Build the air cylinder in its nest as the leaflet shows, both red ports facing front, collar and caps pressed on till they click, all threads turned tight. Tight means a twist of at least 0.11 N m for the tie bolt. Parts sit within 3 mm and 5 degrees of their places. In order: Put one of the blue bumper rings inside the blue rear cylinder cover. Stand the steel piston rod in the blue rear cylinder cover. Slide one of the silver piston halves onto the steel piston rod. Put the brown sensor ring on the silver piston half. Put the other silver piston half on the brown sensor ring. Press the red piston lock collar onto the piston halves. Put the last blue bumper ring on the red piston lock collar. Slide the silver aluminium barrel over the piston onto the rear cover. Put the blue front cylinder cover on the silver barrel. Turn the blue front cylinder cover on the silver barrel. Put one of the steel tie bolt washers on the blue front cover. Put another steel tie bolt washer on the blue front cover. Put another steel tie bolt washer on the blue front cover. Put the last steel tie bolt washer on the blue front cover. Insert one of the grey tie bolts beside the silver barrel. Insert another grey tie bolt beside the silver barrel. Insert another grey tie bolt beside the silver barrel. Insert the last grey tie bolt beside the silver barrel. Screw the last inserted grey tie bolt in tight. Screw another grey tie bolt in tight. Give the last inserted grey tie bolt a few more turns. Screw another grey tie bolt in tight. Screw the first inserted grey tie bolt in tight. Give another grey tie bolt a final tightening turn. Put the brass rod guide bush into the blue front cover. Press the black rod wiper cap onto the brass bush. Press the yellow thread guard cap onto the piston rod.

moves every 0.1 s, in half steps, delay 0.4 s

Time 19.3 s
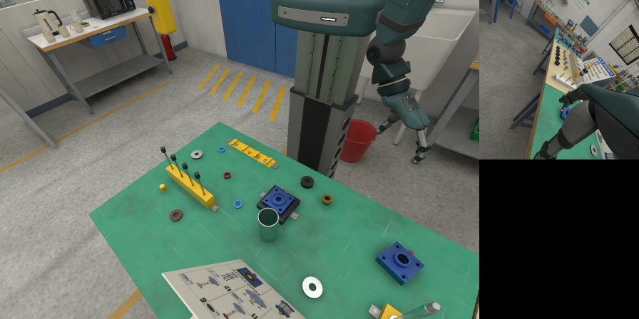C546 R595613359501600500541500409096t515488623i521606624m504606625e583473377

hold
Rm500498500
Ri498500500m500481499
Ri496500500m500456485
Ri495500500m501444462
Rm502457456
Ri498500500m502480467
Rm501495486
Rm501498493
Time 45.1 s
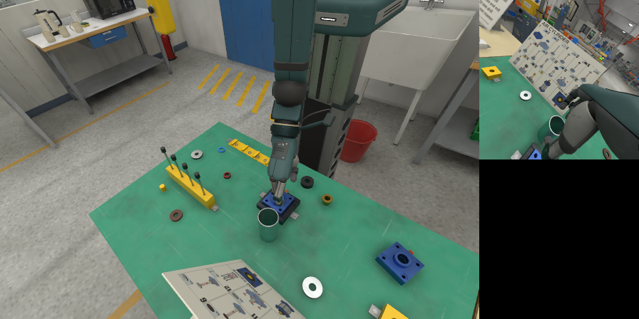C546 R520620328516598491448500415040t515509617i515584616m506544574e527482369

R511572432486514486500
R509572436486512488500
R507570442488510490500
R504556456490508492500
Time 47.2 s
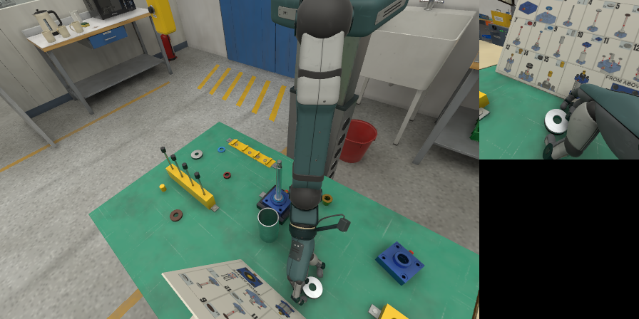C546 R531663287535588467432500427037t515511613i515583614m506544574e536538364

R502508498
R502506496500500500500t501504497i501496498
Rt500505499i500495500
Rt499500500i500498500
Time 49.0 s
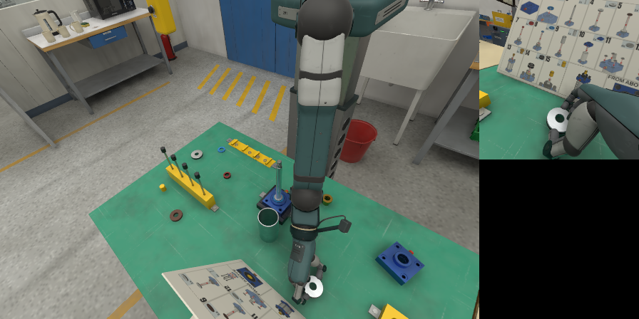C546 R532662287535588467432500427027t516518607i516576608m506544567e537539364

R487420566500506500500m500501499
R487422570500506500500
R489424570502506500500
R489424570502506498500
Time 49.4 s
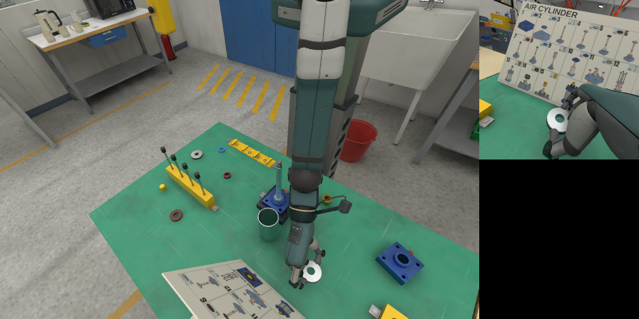C546 R530649294534588467431500428027t516518607i516576608m506544563e535523361

R487424570500508500500
R487424572500508500500
R485428574502508500500
R485434580502510500500
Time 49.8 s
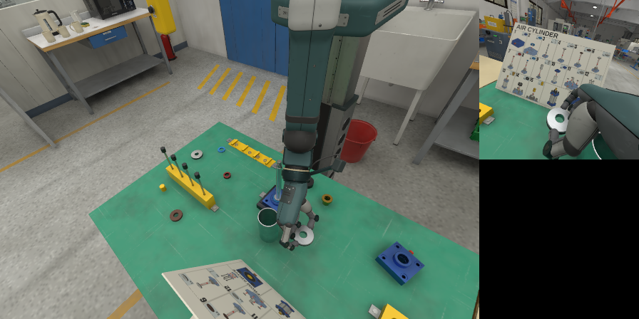C546 R526632308533588465428500431028t516518607i516576608m506545563e531503362

R485442584500510500500
R483458588500512500500
R481476588502512500500
R485496572502510500500
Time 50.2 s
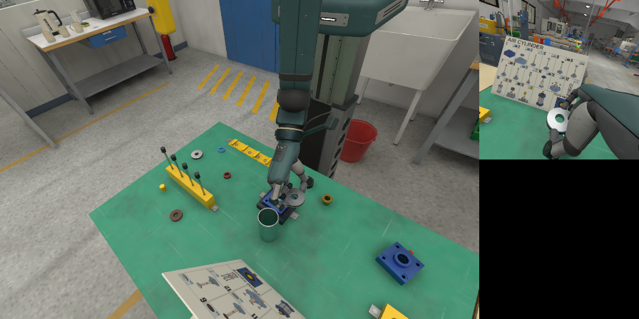C546 R523616324531588463424500436028t516518607i516576608m506545563e528485368

R489510550500508500500
R496510526
hold
hold
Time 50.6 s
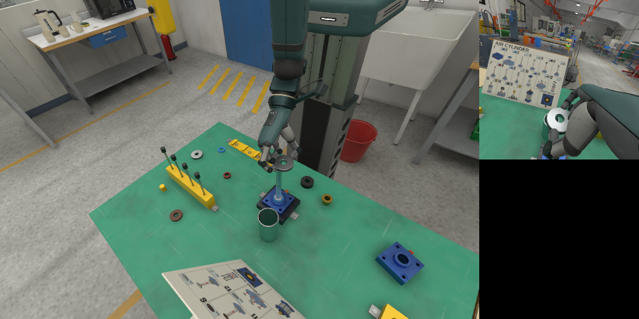C546 R519608341528588461419500442028t516518607i516576608m506545563e523475374

hold
R498512500
R498522500
R500524500
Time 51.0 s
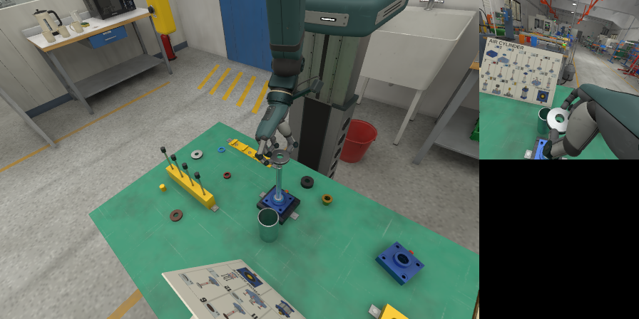C546 R518609347527588460417500444028t516518607i516576608m506545563e520478374

R500524500
R500524500
R500524500
R500524500
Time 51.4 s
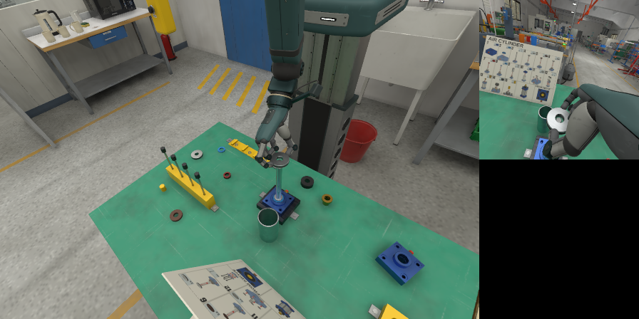C546 R517612347526588460417500445028t516518607i516576608m506545563e520480373

R500526502
R500534502
R500546502
R498560500
